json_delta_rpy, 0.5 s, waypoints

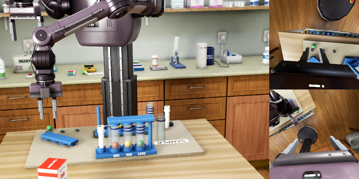R 393 -207 336, 0 0 -100, 0 -100 0, 110. L 527 -69 71, 1 0 -100, -39 92 0, 34. Base. Camera 1679 588 498, -93 -26 -25, -27 96 -2

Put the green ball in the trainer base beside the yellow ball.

{"right": {"position": {"x": 0.1, "y": -0.2, "z": -0.1}, "rotation": {"roll": 0.0, "pitch": -0.1, "yaw": 0.0}}, "left": {"position": {"x": -0.1, "y": 0.1, "z": -43.4}, "rotation": {"roll": -0.3, "pitch": 0.3, "yaw": 0.0}}, "base": {"forward": 0.0, "left": -0.2, "turn_left": 0.0}}
